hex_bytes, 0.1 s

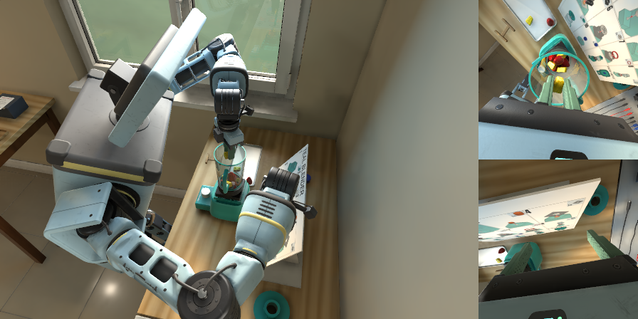R 110 755 425, 1 100 1, -15 1 -99, 108. L -24 696 668, 1 100 1, 47 0 -88, 18. Base. Camera 1005, 1 74 68, 100 -1 0

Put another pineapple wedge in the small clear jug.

8008008008008008000567FD8008BA800800800DAF800800800
